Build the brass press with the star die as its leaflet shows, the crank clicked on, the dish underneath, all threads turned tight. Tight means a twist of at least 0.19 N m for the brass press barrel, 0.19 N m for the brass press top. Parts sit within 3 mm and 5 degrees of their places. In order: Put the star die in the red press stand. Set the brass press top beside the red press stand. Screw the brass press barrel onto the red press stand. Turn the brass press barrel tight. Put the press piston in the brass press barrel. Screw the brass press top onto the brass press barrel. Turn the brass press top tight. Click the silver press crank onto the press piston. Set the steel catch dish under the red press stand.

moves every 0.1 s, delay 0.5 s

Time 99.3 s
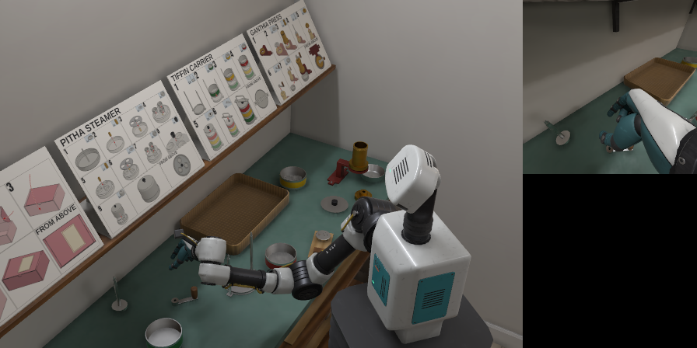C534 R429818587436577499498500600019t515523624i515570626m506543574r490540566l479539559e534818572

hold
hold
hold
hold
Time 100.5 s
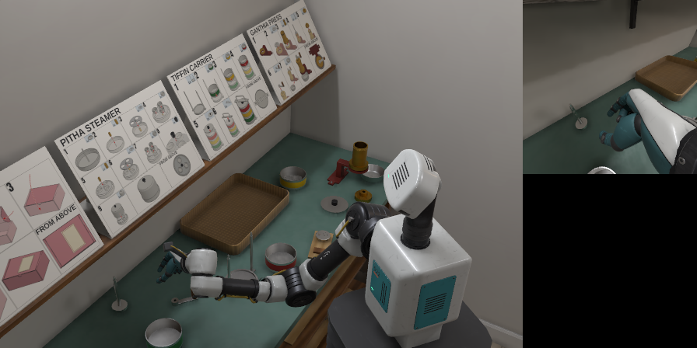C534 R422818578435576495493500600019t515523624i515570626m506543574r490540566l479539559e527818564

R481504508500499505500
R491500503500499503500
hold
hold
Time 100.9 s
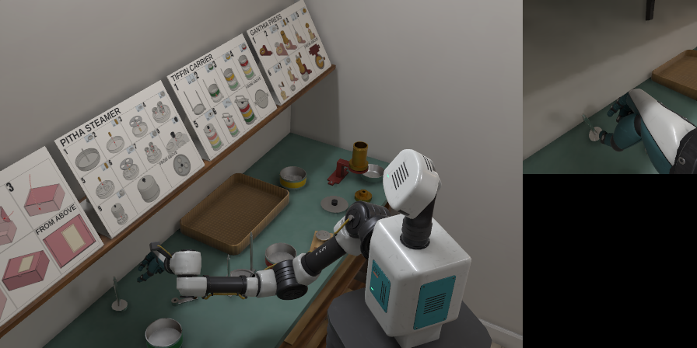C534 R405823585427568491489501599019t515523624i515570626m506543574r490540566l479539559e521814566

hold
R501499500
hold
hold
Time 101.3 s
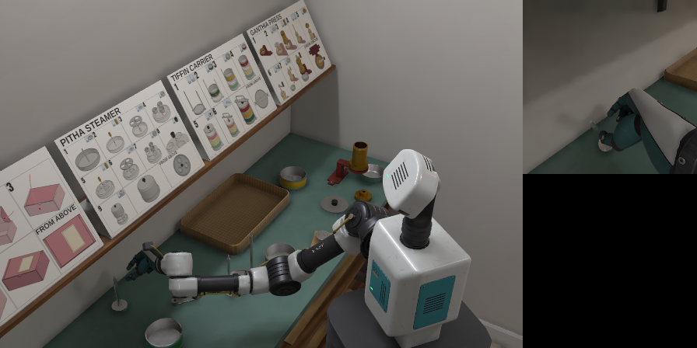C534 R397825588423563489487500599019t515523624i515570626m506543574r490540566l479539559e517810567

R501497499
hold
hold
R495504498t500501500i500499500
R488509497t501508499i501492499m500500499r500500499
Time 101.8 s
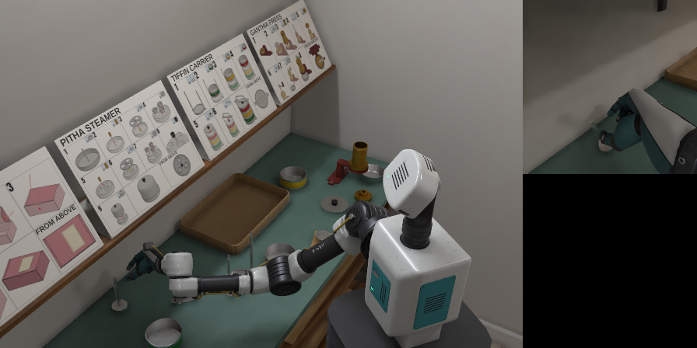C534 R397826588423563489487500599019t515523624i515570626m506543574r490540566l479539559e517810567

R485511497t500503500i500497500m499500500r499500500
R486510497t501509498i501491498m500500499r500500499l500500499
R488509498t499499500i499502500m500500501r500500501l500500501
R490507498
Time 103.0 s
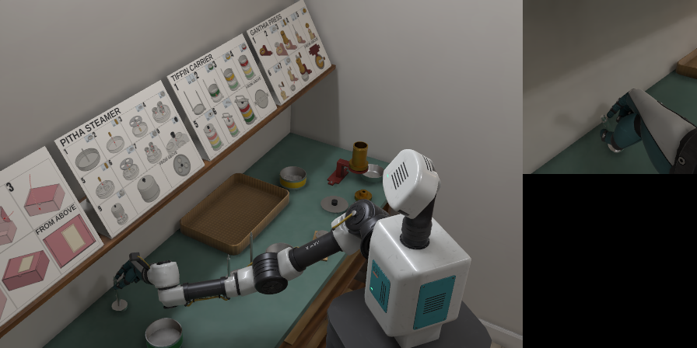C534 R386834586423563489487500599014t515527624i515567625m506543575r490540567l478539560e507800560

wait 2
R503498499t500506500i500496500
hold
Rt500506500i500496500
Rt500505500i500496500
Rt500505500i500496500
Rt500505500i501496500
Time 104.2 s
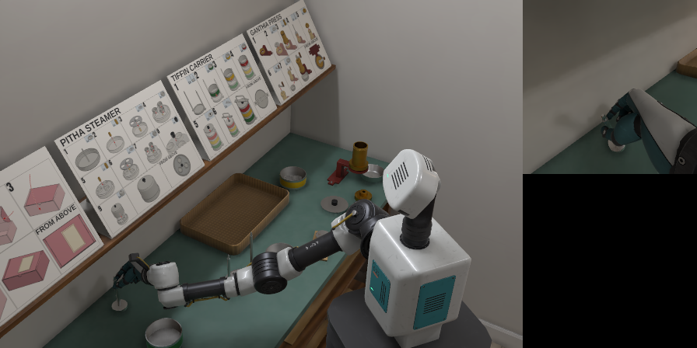C534 R386835586423563489487500599005t515533625i515563625m506543575r490540567l478539560e506800560

R501496499t502517493i503484494m500500497r500500497
R502488499t502517493m500500497r500500497l501500497
R503478499501501500500i502484494m500500497r500500497
R509473496t503516494m500500497r500500497l500500498
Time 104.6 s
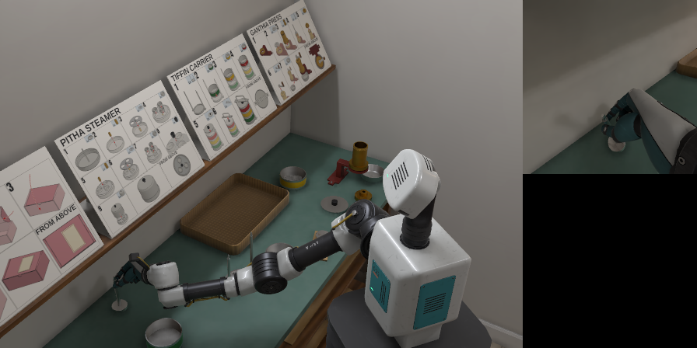C534 R386835586423563489487500599001t515536625i516560626m506543575r490540566l478539560e506800560

R517472491500502500500m500500497r500500497l500500498
R528472485500504500500
R536471481500505500500m500500497r500501497l500501498
R541471478500506500500
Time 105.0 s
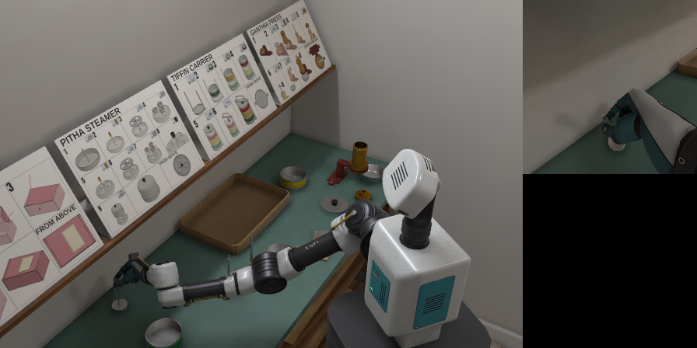C534 R386834586423563489487500599000t515538624i516559625m506544571r490540563l479539557e507800560

R542470477500506500500m500500497r500501498l500501498
R540471478500506500500
R537474480500506500500m500501498r500501499l500501499
R529480485500504500500
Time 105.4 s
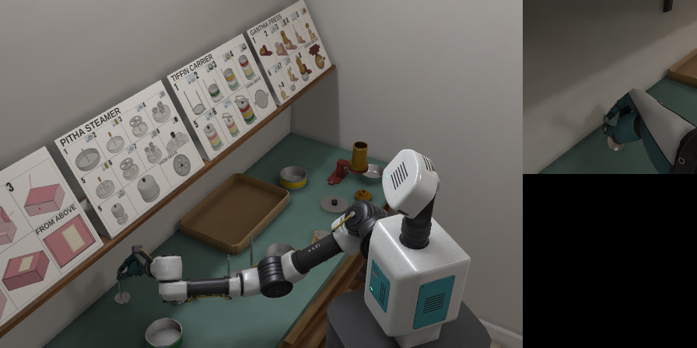C534 R393823583423563493490500600000t515538624i516559625m506544567r490540560l479539554e512806560

R520486490501503500500
R510492495t504516495r499501499l500501499
hold
R501497499500500501500
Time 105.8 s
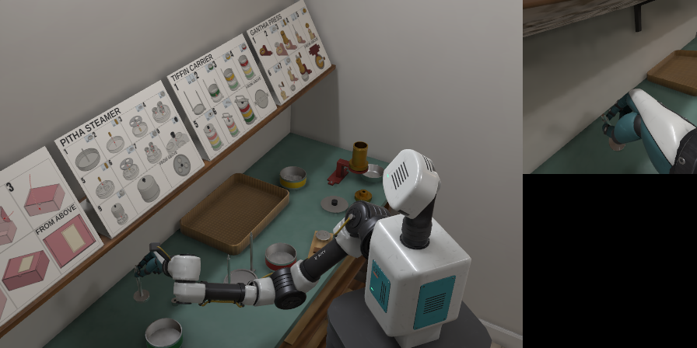C534 R410811574423563499499500600000t515538624i516559625m506544564r490541557l478541552e520814556

hold
hold
hold
hold
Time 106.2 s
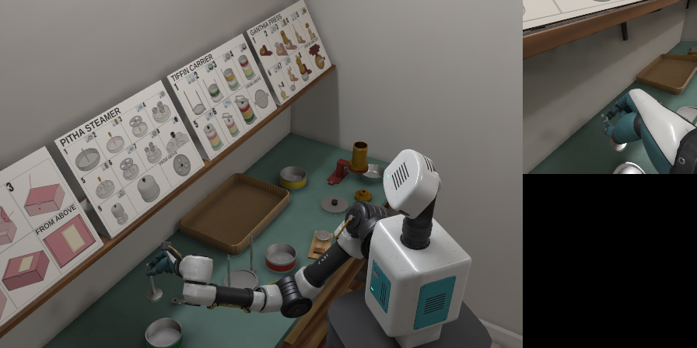C534 R418806569423564503504500600000t515538624i516559625m506545563r490542557l478542551e523816552

R501497499
hold
R501497499
hold
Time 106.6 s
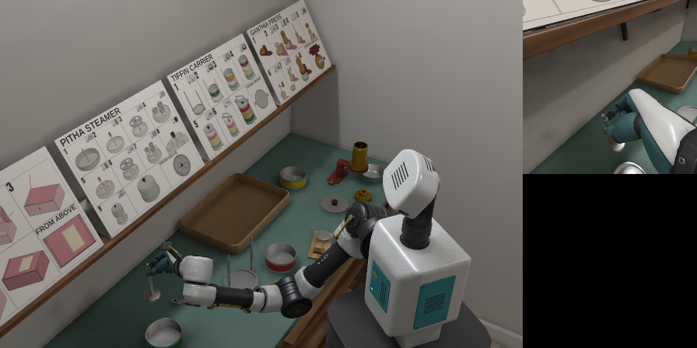C534 R418806569423563503504500600000t515538624i516559625m506545563r490542556l478542551e523816552

hold
B498498496
B493493483
B486485465
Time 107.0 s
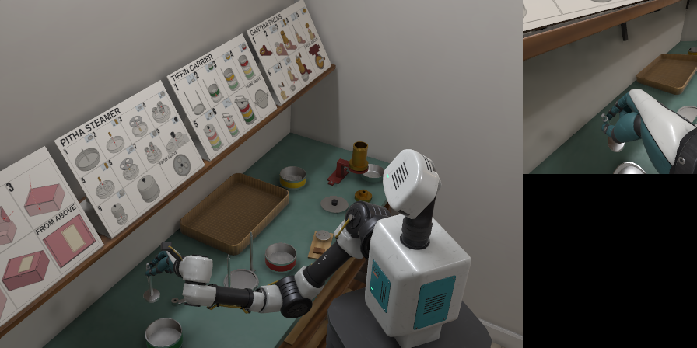C534 R418806569422563503504500600000t515538624i516559625m506545563r490542556l478542551e523816552

B479479449
B474475440
B474475439
B476477443
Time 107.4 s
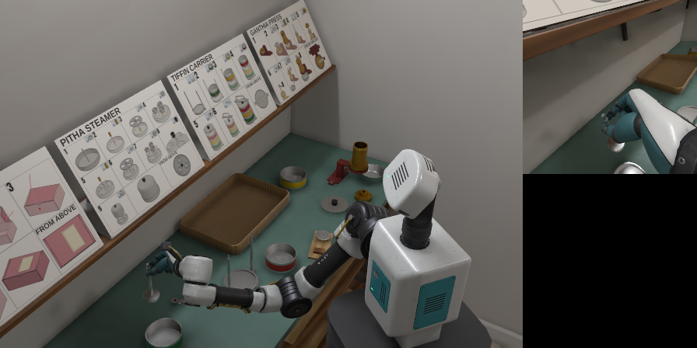C534 R418806570423563504504500600000t516538624i516559625m506545563r490542556l478542551e523816552

B480481452
B487487468
B494495485
B497495488
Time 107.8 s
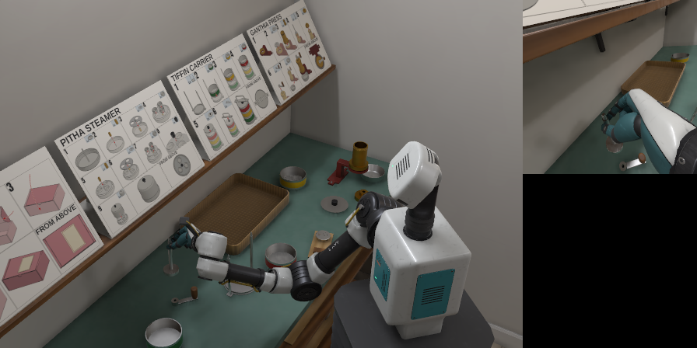C534 R434806604424563514518500598000t516538624i516559625m506545563r490542556l478542551e535816572

B494487475
B489478458
B485471444
B483468437
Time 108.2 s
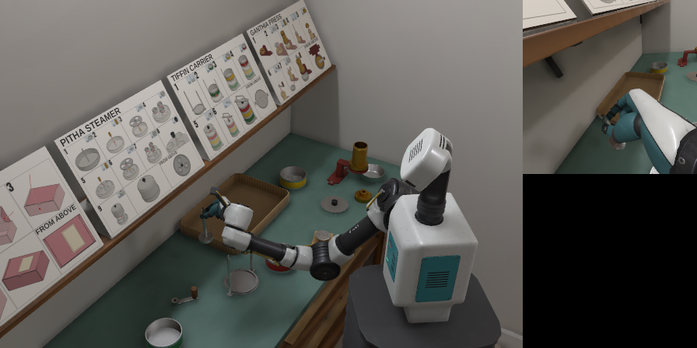C534 R455805636426563525532500595000t515538624i516559625m506545563r490542556l478542551e550816589

B483469439
B485473447
B489480460
B494489478
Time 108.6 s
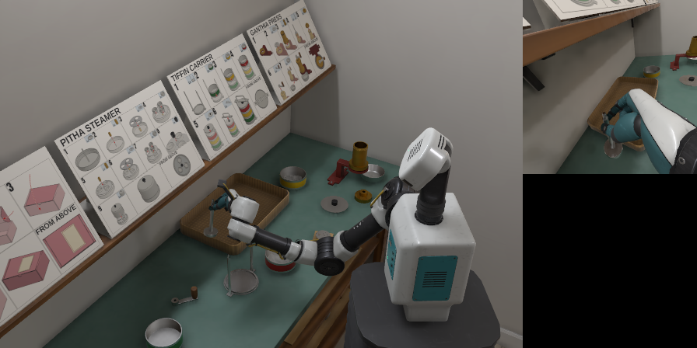C534 R463806650429563531539499592000t517538625i516559625m506545563r490542556l478542551e557816599

B498495489
B499491484
B497482467
B495473450
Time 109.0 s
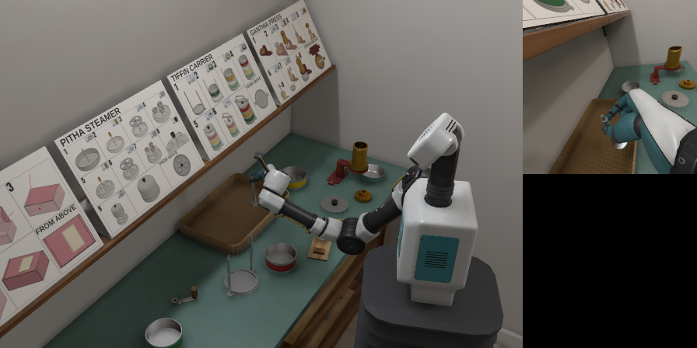C534 R497806690435563543555500584000t515538624i516559625m506545563r490542556l478542551e577816619

B493467440
B493464438
B493467442
B495473451
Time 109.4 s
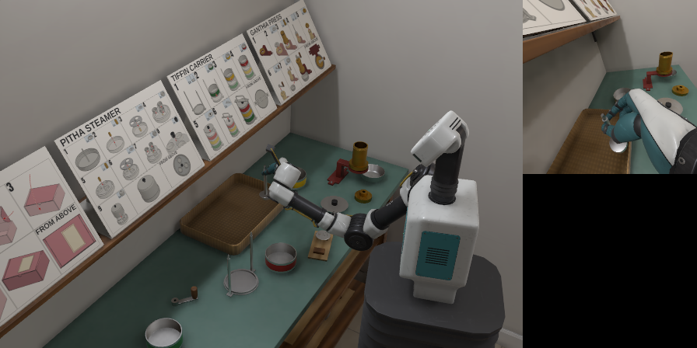C534 R506805698438563547560499580000t516538624i516559625m506545563r490542556l478542551e583816625

B497482466
B498492484
hold
hold
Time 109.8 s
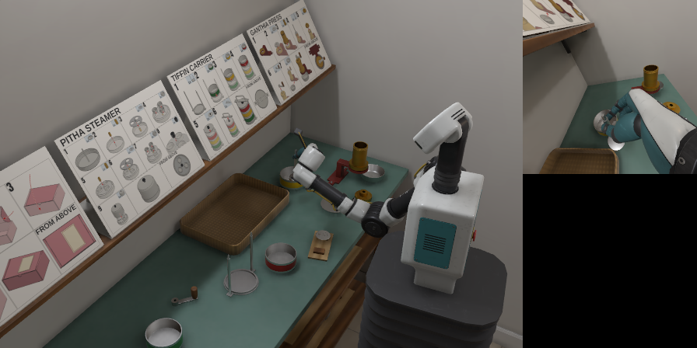C534 R540806728447563556573500569000t516538624i516559625m506545563r490542556l478542551e603816642

hold
hold
hold
hold
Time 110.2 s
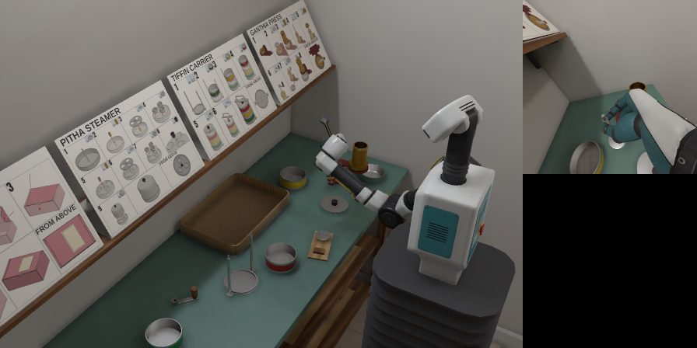C534 R563806743453563562579500561000t515538624i516559625m506545563r490542556l478542551e615816650

hold
hold
hold
R501497499
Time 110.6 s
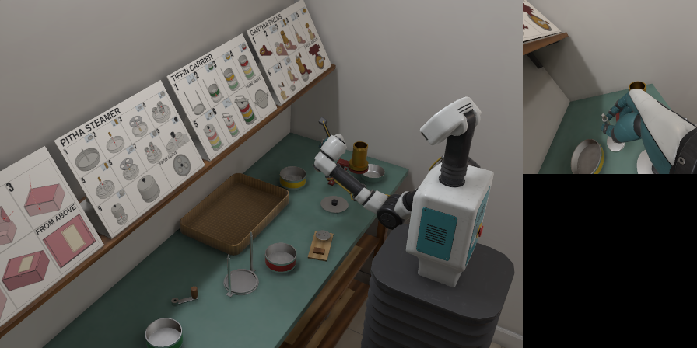C534 R562806742453563562579500561000t516538625i516559625m506545563r490542556l478542551e616816650

R502496499
R504493500
R507490501500501500500
R511485502500502500500
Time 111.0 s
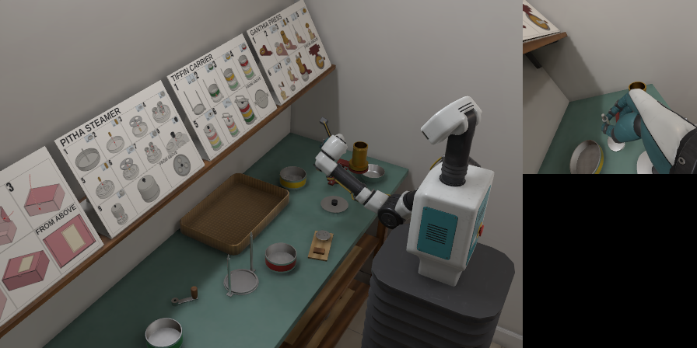C534 R562806742453563562579500561000t516538624i516559625m506545563r490542556l478542551e616816650

R514481503500502500500
R519476506500503500500
R525472509500504500500
R530470511500504500500
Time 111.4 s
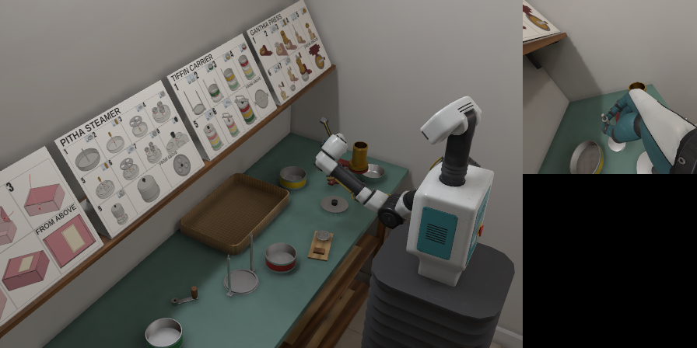C534 R563805743453563562579500561000t516538624i516559625m506545563r490542556l478542551e616816651

R534471512500504500500
R536475512501505500500
R536481512501505500500
R535487512500504500500
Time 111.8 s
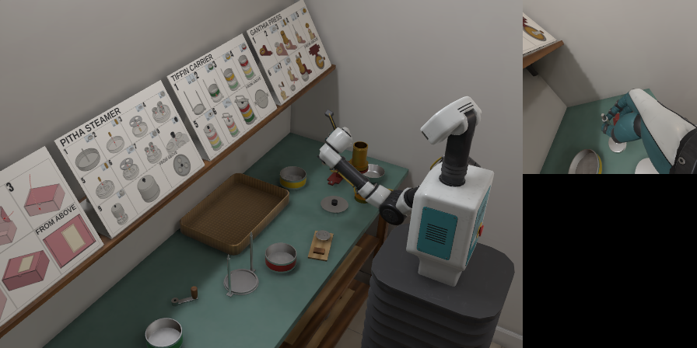C534 R569798745455563563582500558000t516538625i516559625m506545563r490542556l478542551e618814656

R533491512500504500500
R527494510500503500500
R521497507500502500500
R515498504500502500500t504517494r500501500
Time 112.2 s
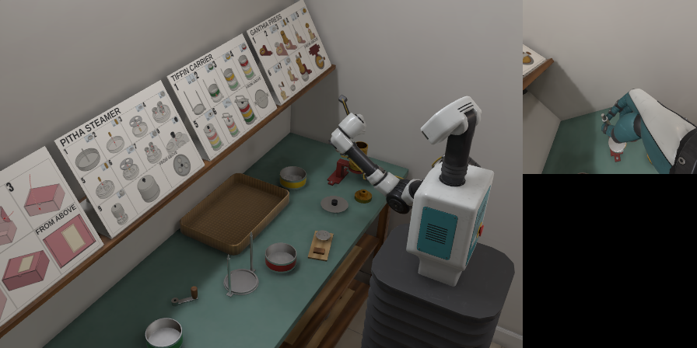C534 R583787751459563566585500553000t516538624i516559625m506545563r490542556l478542551e627810666

R510498501
R505498500
R502498499
hold
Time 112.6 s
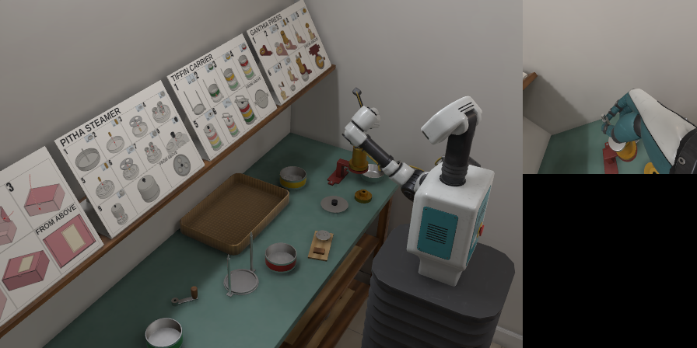C534 R597784756463563568588500548000t516538624i516559625m506545563r490542556l478542551e641806674

hold
hold
hold
hold
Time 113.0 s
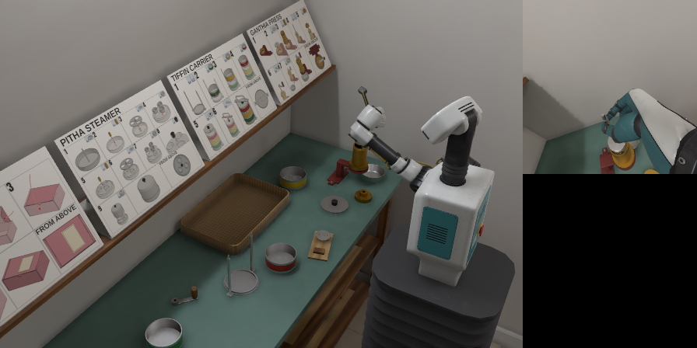C534 R602784758464563569589500546000t516538625i516559625m506545563r490543556l478542551e648804676

hold
hold
R501498498
hold
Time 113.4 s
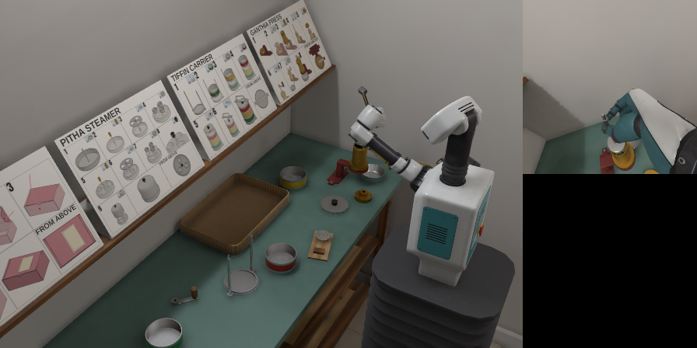C534 R602784758464563569589500546000t516538625i516559625m506545563r490543556l478542551e648804676

R500499498
R500500498
R500501498
R500501498
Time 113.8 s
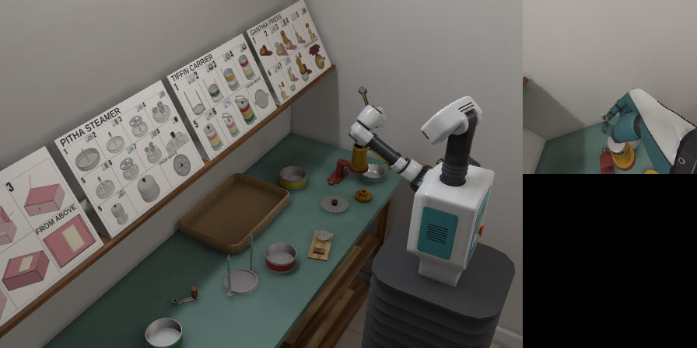C534 R602784758464563569589500546000t516538625i516559625m506545563r490543556l478542551e648804676

R500502498
R500502498
R500503498
R500503498
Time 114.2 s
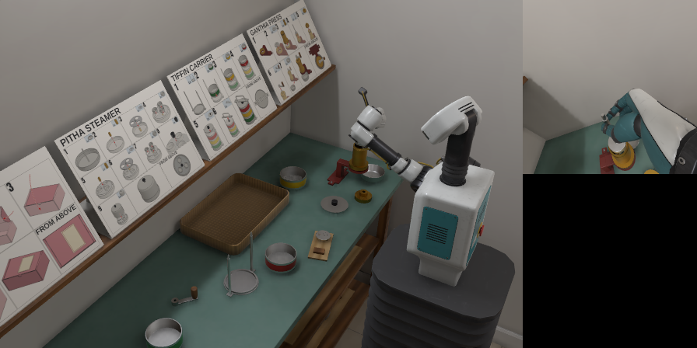C534 R602785758464563569589500546000t516538625i516559625m506545563r490543556l478542551e648804676

hold
hold
hold
R501500498
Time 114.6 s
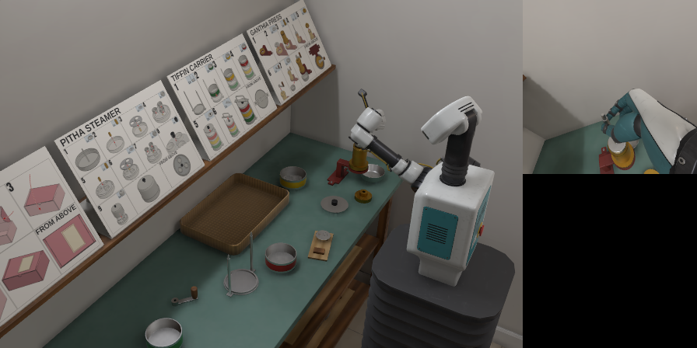C534 R602787758464563569589500546000t516538625i516559625m506545563r490543556l478542551e649805675

R501504498
R500512498
R500519498
R500525498
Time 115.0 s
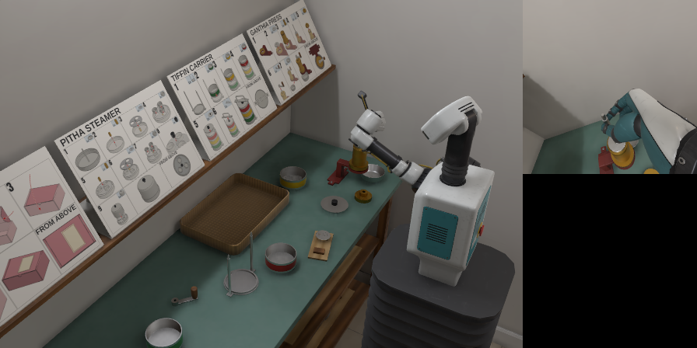C534 R602788758464563569589500546000t516538625i516559625m506545563r490543556l478542551e649806675

R500528498
R500526498
R500521499
R500514499
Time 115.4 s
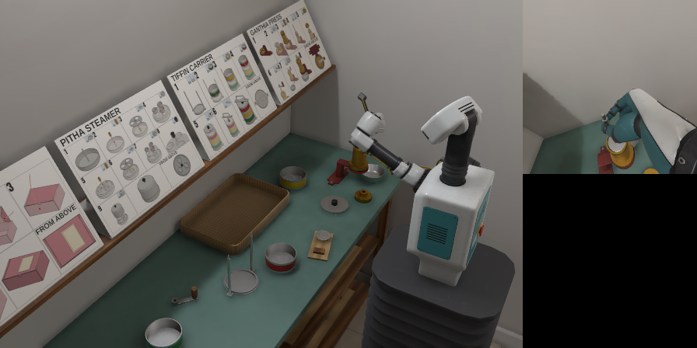C534 R602792758464563569589500546000t516538625i516559625m506545563r490543556l478542551e650807674

R500508498
R500503498
R501499498
hold
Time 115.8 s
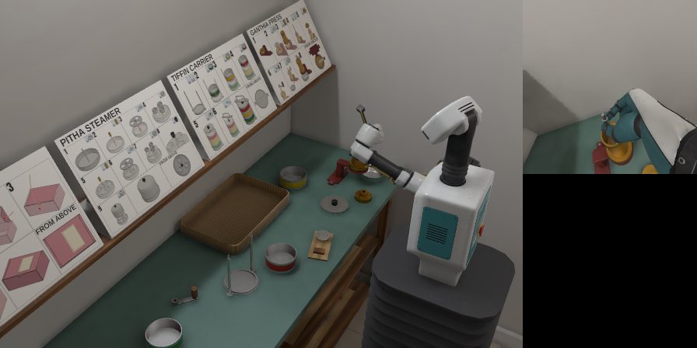C534 R602804758464563569589500546000t516538625i516559625m506545563r490543556l478542551e653811669

hold
Rt501512496i501487496
Rt500504499i500496499
Rt500499500i500501500
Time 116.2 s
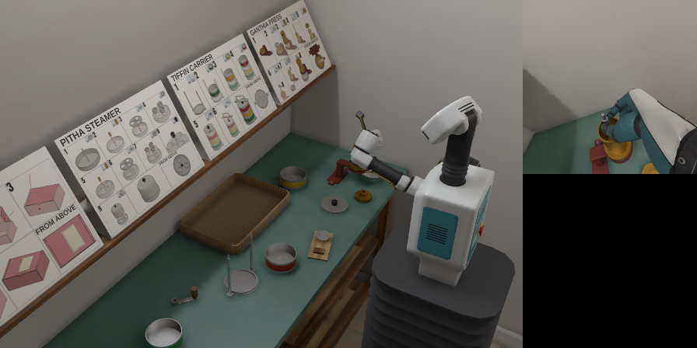C534 R602809758464563569589500546000t516538625i516559625m506545563r490543556l478542551e653812667

Rt501497500i501503500
Rt501495500i500505500
R500499499t501488499i500510499m500498503r500498503l501498503
Rt499490500i499506500m500497505r500499503l501497505
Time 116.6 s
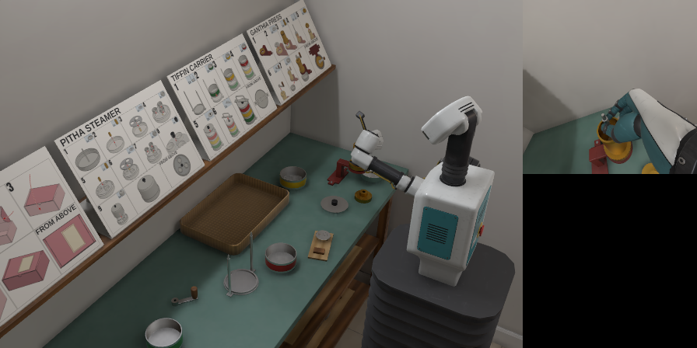C534 R602809758464563569589500546000t516538625i516559625m506545563r490543556l478542551e654812667

Rt499494500m500499509r500498507l501497505
R500497498m500500506r500500504l500499505
R502493494m500501505r500500502
R505487489r500500502l500500503
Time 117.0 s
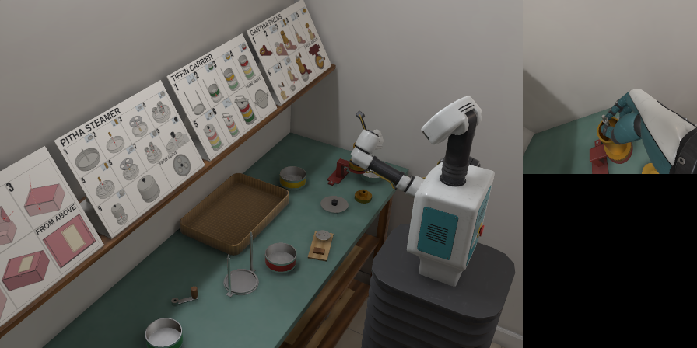C534 R602809758464563569589500546004t516534625i516562625m506545563r490543556l478542551e654812667

R507481485r500500502
R508478484m500501501
R507482486r500500502
R505487490
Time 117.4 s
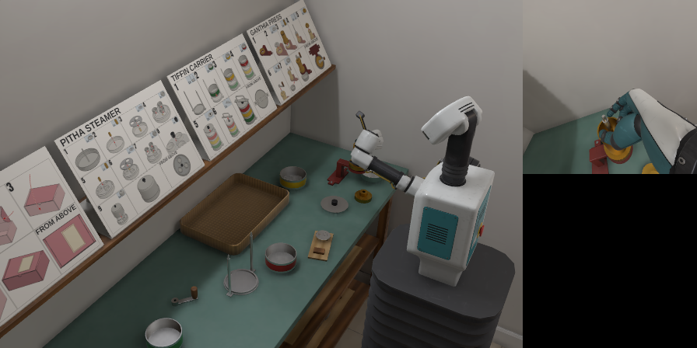C534 R602809758464563569589500546016t515525625i515569625m507543571r490541562l478539556e654812667

R502492494r500499501
Rr500499501
hold
hold
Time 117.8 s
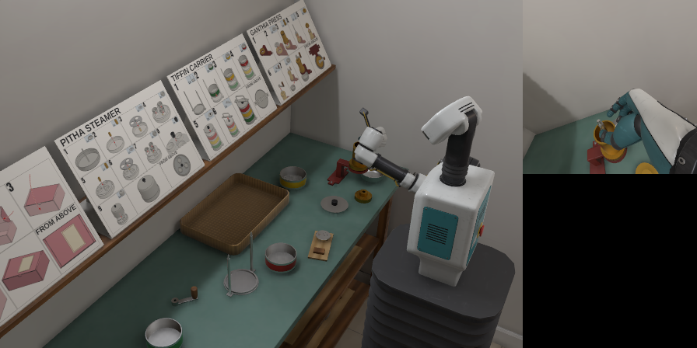C534 R605802753464563569589500546016t515525625i515569625m507543573r490541564l478539559e658810669

hold
hold
R500498500
hold
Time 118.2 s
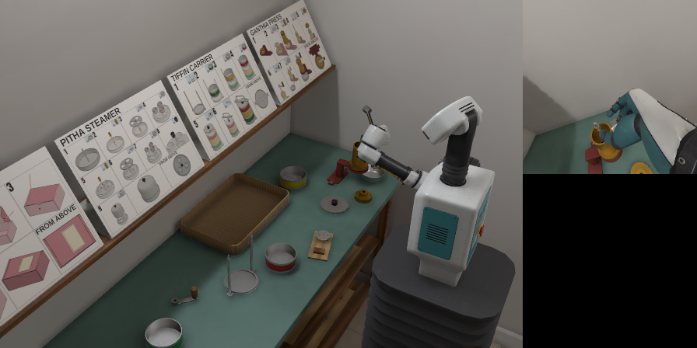C534 R606799750464563569589500546016t515525625i515569625m507544574r490540566l478539559e660809670

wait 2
Rt500499500i500502500m500500501
Rt499491501i501511502m499501512
Rt499478502i503523502m498510533
Rt500469499i505527500m497543547
Rt501472497i506524497m500557538
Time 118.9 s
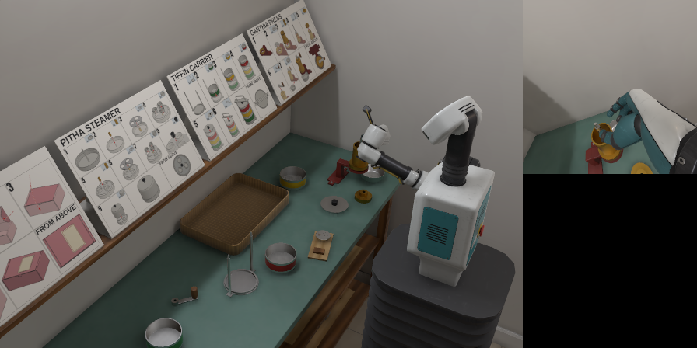C534 R606799750464563569589500546016t515525625i515569625m507544574r490540566l478539559e660809670

Ri506515496m502545518
Rt500492498i504508498m502526502
Rm501511499
Ri500501500
hold
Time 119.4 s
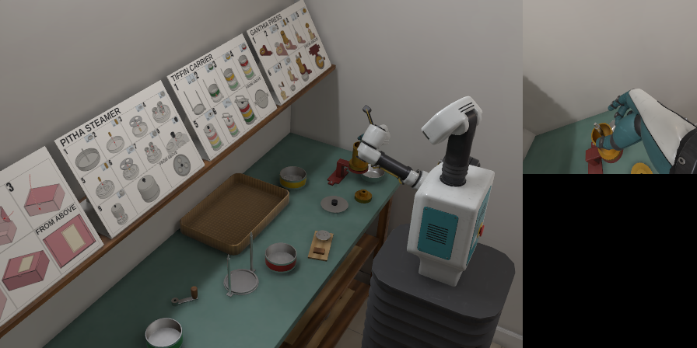C534 R606799750464563569589500546052t514505627i518590628m505555608r490540566l478539559e660809670

R499502497499499499500t500504501i500495501m500495500
R499508495496498497500
R499516493492497494500t500506501i500494501m500495500
R499523491489495491500t500504501i500498500m500499500
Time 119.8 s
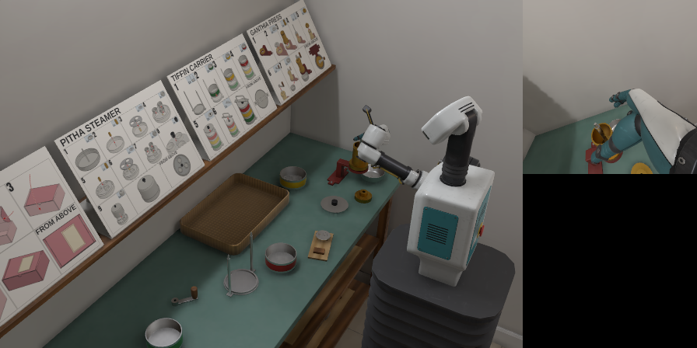C534 R606799750464563569589500546096t515488623i524606624m506604625r490540566l478539559e660809670

R498528489488494490500t500509502i500496501m500497501r500500499l501500499
R498530488487494489500t500504501i500499500m500498500l501500500
R498531488486494489500t500509501i500496501m500495500r500500498l501500499
R497530489486494489500t500513501i499493501m500492500r500500497l501500497
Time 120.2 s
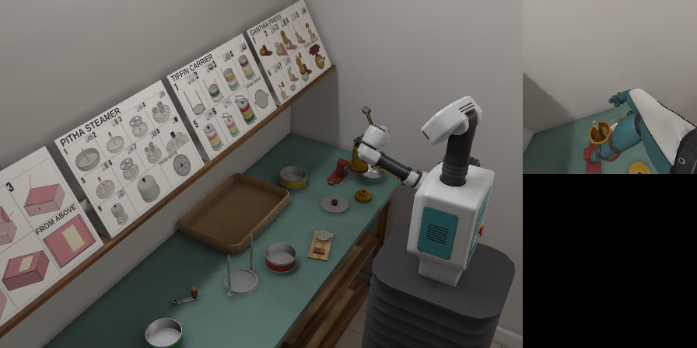C534 R606801750464565567588500548096t515491624i524602625m506602625r490540566l478539559e660809669

R497531489486493489500t500495499i500502500m501500500r500500501l500500501
R498531489486493489500i500503499m500503500
R498531488486494489500r500500502l500500502
R497531488487494489500i500501499
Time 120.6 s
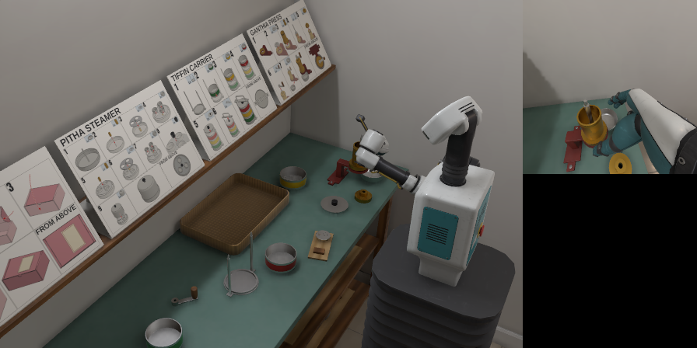C534 R606814745470581551583497555084t515499626i524598626m506599626r490540565l479539559e658812666

R497531489487494489500
R498529490487494490500
R498524491489495492500
R499516493493496494500
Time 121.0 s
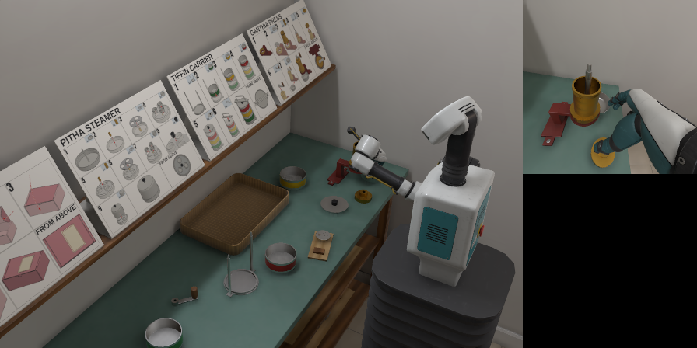C534 R605829740480594529577497564082t515499626i524597626m506596626r490540565l479539559e653816663

R499508496496498496500
R500503498
hold
hold
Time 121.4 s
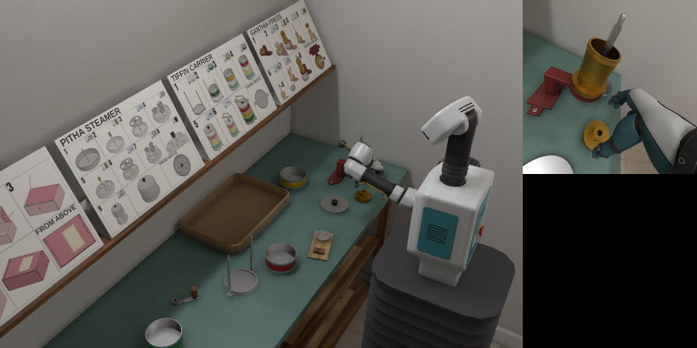C534 R605843734494599508571499571088t515495625i524598625m506598625r490540566l479539559e646818659

hold
hold
hold
hold
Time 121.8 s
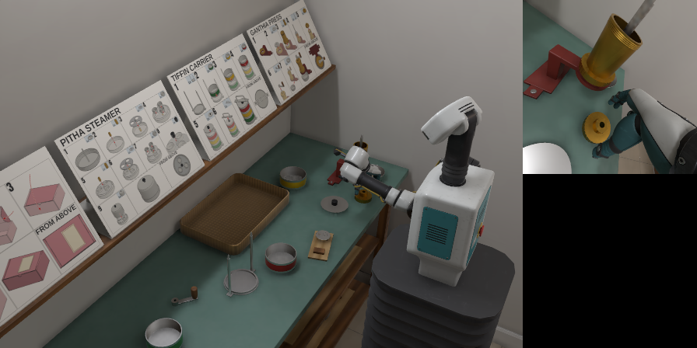C534 R604848733500600500568500573088t515495625i524598625m506598625r490540566l479539559e643819658

R500508498t500501500i500498500m500499500
R500517498500499500500t500507501i500495501m500496500r500500499l500500499
R501519498t500501500i500498500m500499500r500501500l500501500
R500515499t500507501i500496501m500496500r500500499l500500499
R500513499t500498500i500501500m500499500r500500501l500500501
R500511499t500506501i500497501m500495500r500500499l500500499
R500506499t500498500i500501500m500499500r500500501l500500501
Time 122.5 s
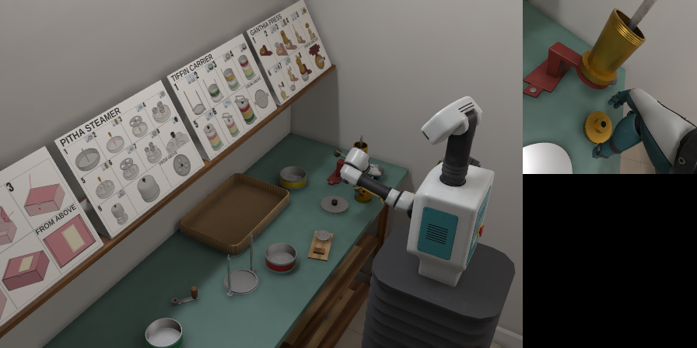C534 R604851732500600500568500574086t515496625i524597625m506598625r490540566l479539559e643819658

Rt500506500i500497500m500497500r500500498l501500499
Rt500511500i500494500m500495500r500500497l501500497
Rt500514500i500493500m500494499l501501497
Rt500514499i500492500m500492499r500500497
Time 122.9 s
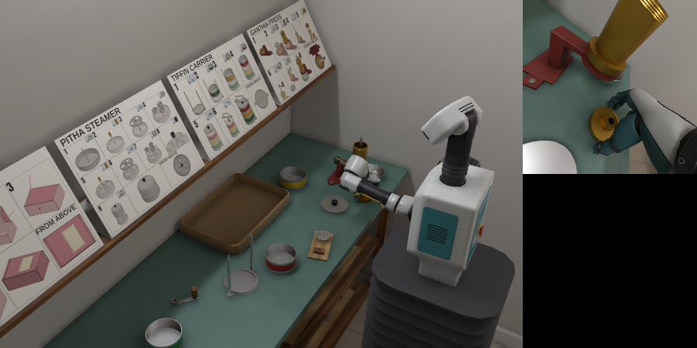C534 R605859732500600500567500574079t515500626i524594626m506594625r490540566l478539559e643820655

Rt501517499i499492500m500491499r500500497l500500498
R501497499t501518498i499491500l500500498
R501488499t501521497i499488499m500488499r500500497l500500498
R502479500i499487499r500501497l500501498
